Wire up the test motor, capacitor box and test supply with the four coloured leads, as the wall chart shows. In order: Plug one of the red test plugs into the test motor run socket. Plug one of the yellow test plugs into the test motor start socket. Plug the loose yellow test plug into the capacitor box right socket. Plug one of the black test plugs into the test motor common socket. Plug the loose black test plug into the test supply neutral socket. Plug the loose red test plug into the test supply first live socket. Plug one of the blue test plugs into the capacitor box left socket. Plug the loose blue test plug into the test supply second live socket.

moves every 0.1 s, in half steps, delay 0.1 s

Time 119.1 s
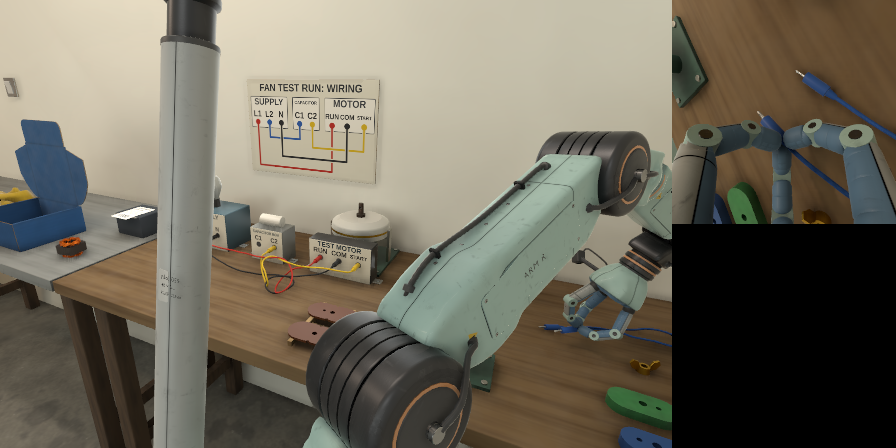C520 R620619412447585500585553501004t500489629i509503632m491503632e583533371

R518380516500538500500i486495491m513495491
R516384515502552501500t500504499i486495490m514495490
R511388517502562501500
R505390515502566501500t500505498i485495489m515495489
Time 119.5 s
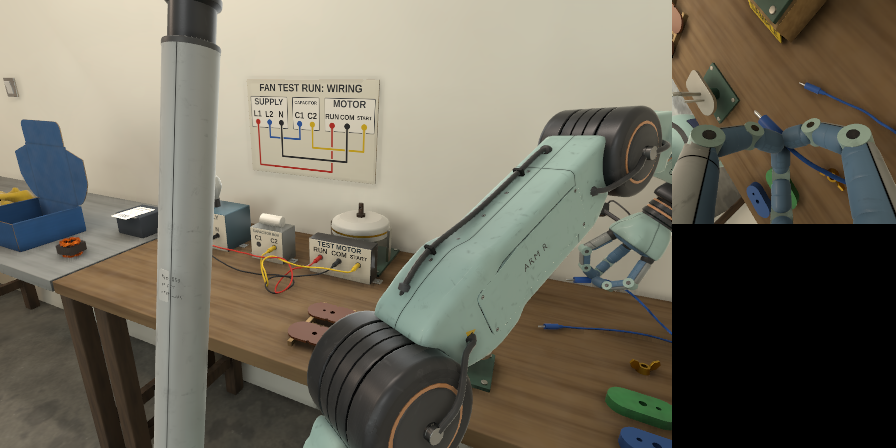C520 R624593415449585514582553479002t500491629i509502633m491502633e581525366

R498390513502566501500i485494489
R491382513502566501500
R485382512500560500500
R479392510500548500500
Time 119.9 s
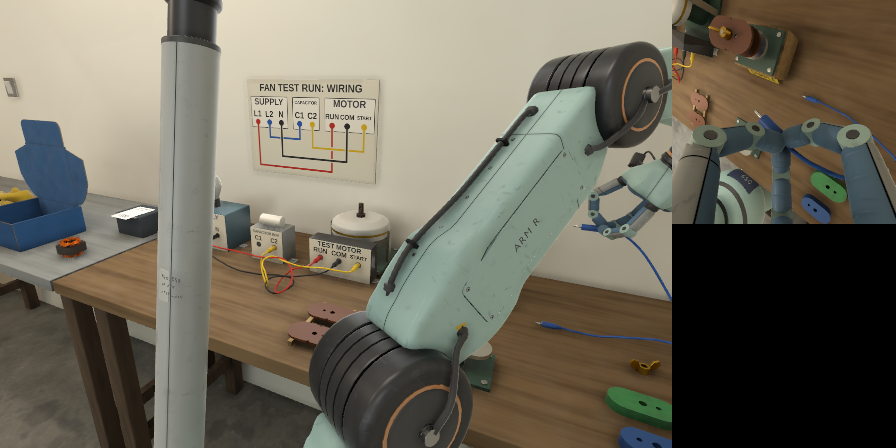C520 R625568419461584537562554443001t500492629i509502633m491502633e570509358

R477404509502536501500
R480428506500520500500
R485448505500508500500
R491474503
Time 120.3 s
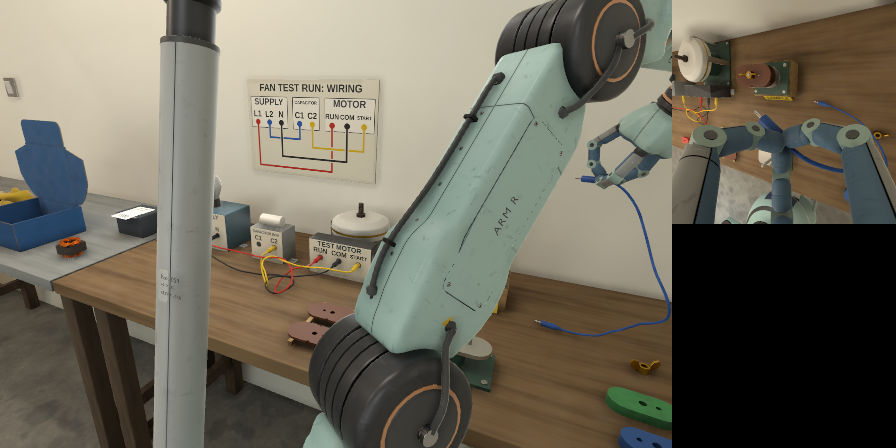C520 R621548421473584546544554428001t500492629i509502633m491502633e559499354

hold
R500500500
R500500500
hold
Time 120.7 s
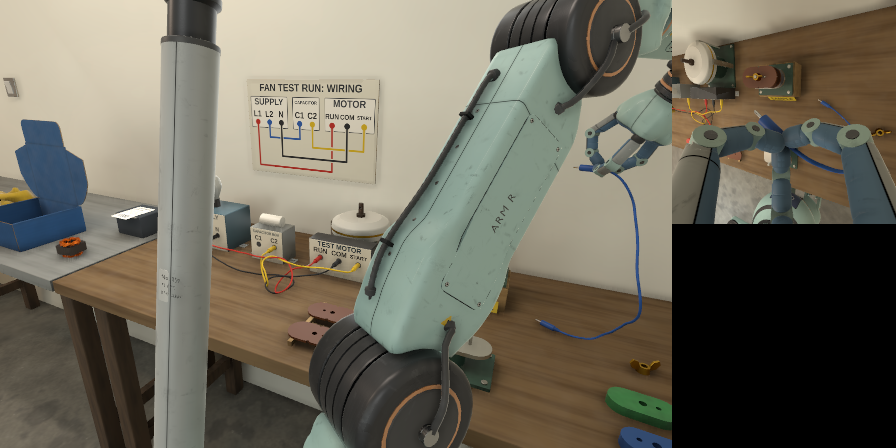C520 R620544422473584547543554427001t500492629i509502633m491502633e558499354

hold
hold
hold
hold
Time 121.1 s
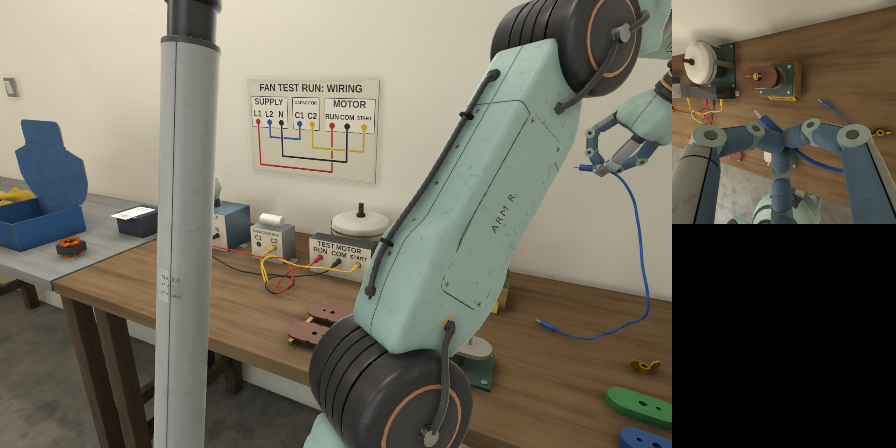C520 R620544422473584547543554428001t500492629i509502633m491502633e558499354

hold
hold
hold
hold
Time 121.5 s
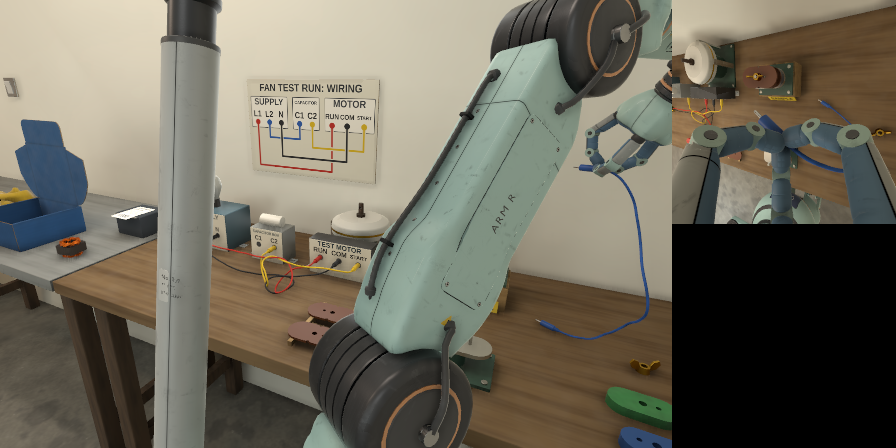C520 R620544422473584547543554428001t500492629i509502633m491502633e558499354

hold
hold
hold
hold
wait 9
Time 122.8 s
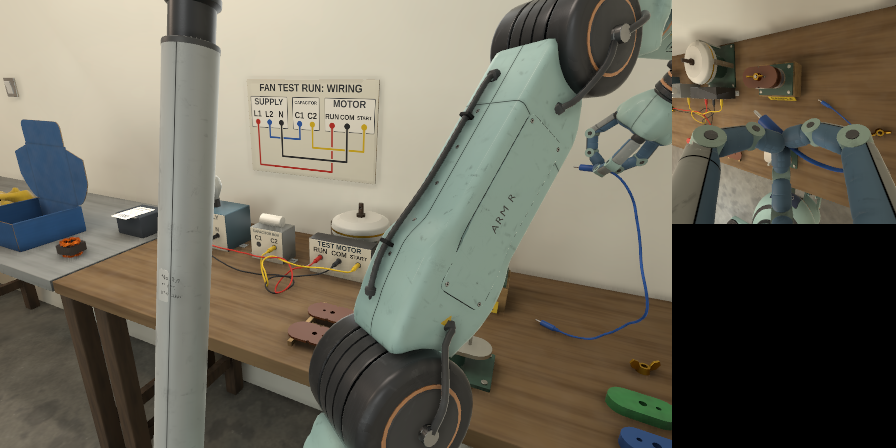C520 R620544422473584547543554428001t500492629i509502633m491502633e558499354

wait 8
B500503500
B500505500
B499508500
B499510500
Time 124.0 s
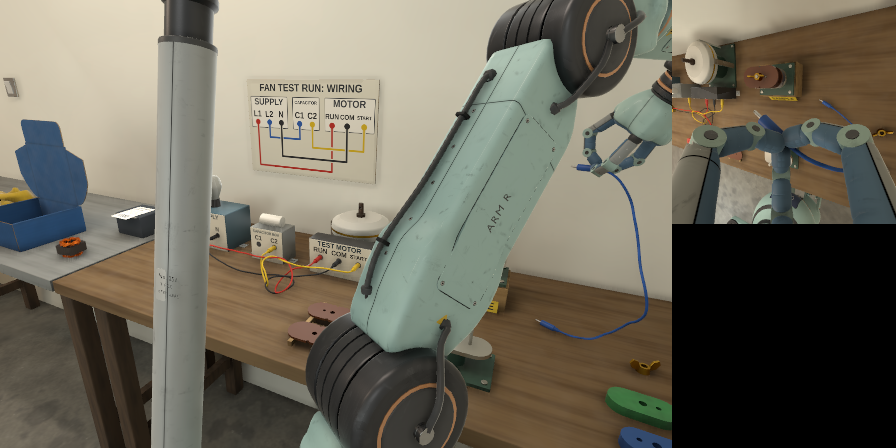C520 R618544423473584547543554428001t500492629i509502633m491502633e557499354

B499513500
B499515500
B498518500
B498520500
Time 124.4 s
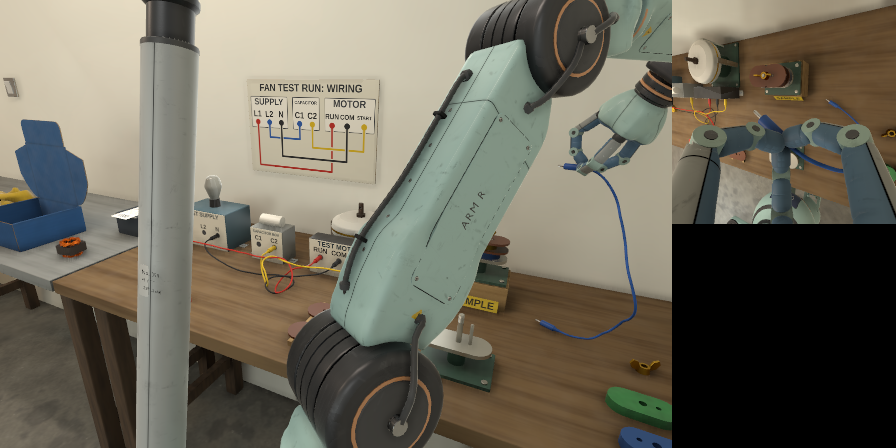C520 R613544425473584547543554428001t500492629i509502633m491502633e552499356

B498522500
B498523500
B498526500
B498528500
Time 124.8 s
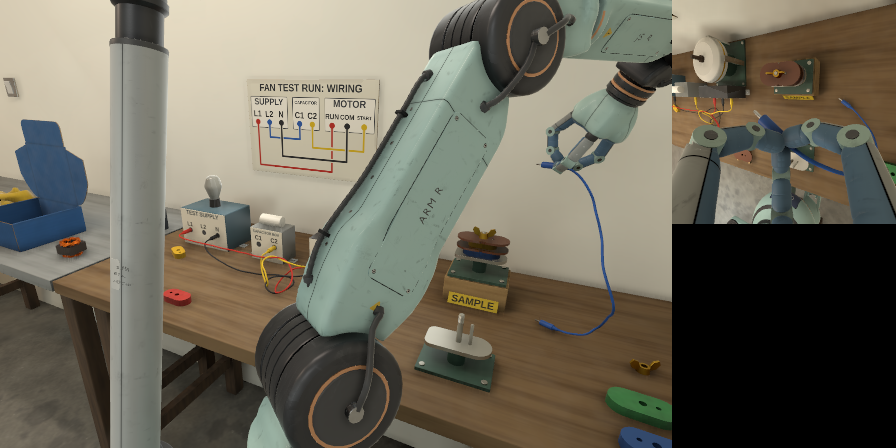C520 R604544428473584547543554428001t500492629i509502633m491502633e544499359

B498529500
B497531500
B497533500
B497535500
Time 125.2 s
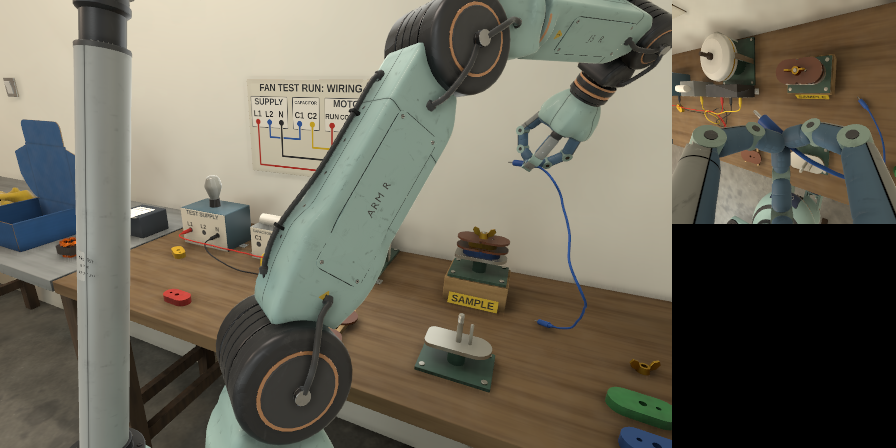C520 R592544433473584547543554428001t500492629i509502633m491502633e532499364

B497536500
B497536500
B497537500
B497538500
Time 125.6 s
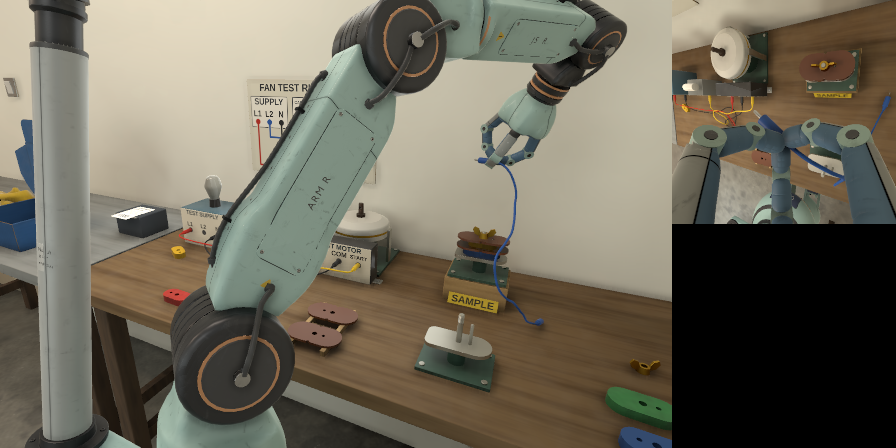C520 R577544438473584547543554428001t500492629i509502633m491502633e517499369

B497539500
B496539500
B496540500
B497540500
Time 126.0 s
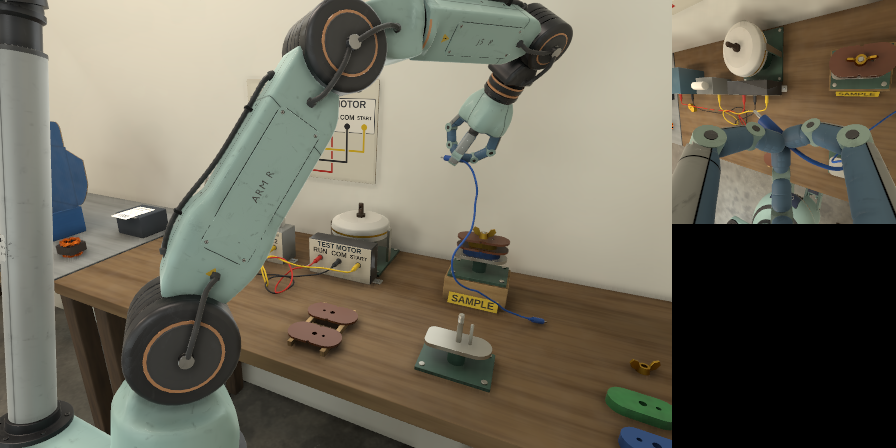C520 R561544444473584547543554428001t500492629i509502633m491502633e501499375

B497541500
B497540500
B496540500
B496539500
